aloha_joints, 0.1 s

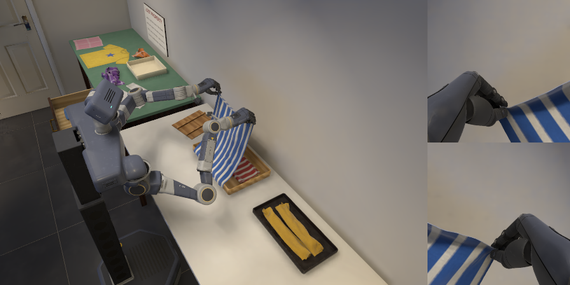R joints 20 68 -44 89 4 -63 39, 703 -131 1238, 74 0 -67, 67 0 74, 0, tips 15 38 125, 21 51 126, 4 49 125, -13 47 122, -28 49 109. L joints 40 88 -71 89 19 -54 62, 703 173 1238, 74 0 -67, -67 0 -74, 0, tips 15 -37 126, 22 -49 125, 4 -49 126, -12 -47 122, -28 -49 110. Torso joints 595. Base. Camera -68 -1089 2159, 38 65 -66, 86 -50 0
[0.690, 1.531, -1.243, 1.562, 0.324, -0.941, 1.091, 0.00, 0.015, -0.037, 0.126, 0.022, -0.049, 0.125, 0.004, -0.049, 0.126, -0.012, -0.047, 0.122, -0.028, -0.049, 0.110, 0.355, 1.187, -0.771, 1.545, 0.064, -1.094, 0.674, 0.00, 0.015, 0.038, 0.125, 0.021, 0.051, 0.126, 0.004, 0.049, 0.125, -0.013, 0.047, 0.122, -0.028, 0.049, 0.109, 0.595, 0.000, 0.000, 0.000]

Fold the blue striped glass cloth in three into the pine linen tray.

[0.671, 1.485, -1.260, 1.525, 0.266, -0.903, 1.104, 0.00, 0.016, -0.059, 0.117, 0.020, -0.038, 0.121, 0.005, -0.042, 0.123, -0.013, -0.048, 0.122, -0.028, -0.049, 0.109, 0.348, 1.150, -0.782, 1.508, 0.027, -1.033, 0.689, 0.00, 0.017, 0.059, 0.118, 0.020, 0.038, 0.121, 0.005, 0.044, 0.122, -0.013, 0.048, 0.122, -0.028, 0.049, 0.109, 0.595, 0.000, 0.000, 0.000]
